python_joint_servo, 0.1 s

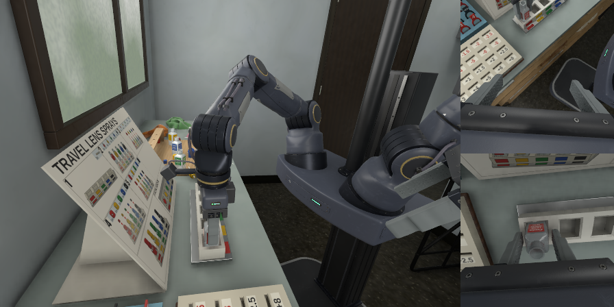R joints -23 72 24 55 -41 73 65, 539 121 62, -1 1 -100, -22 -97 0, 46. L joints -37 -13 -67 107 7 70 -96, 337 354 236, 29 -52 -81, -87 -48 0, 110. Torso joints 529. Base. Camera 678 508 410, -38 -85 -37, -92 39 6
right.servo_j([-0.410, 1.249, 0.415, 0.952, -0.708, 1.282, 1.133])
right.gripper.move(0.046)
left.servo_j([-0.648, -0.234, -1.170, 1.867, 0.124, 1.218, -1.683])
left.gripper.move(0.110)
torso.move(0.529)
base.move(0.000, 0.000, 0.000)

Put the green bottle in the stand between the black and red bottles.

right.servo_j([-0.411, 1.234, 0.437, 0.939, -0.715, 1.317, 1.132])
left.servo_j([-0.646, -0.235, -1.166, 1.865, 0.123, 1.221, -1.680])
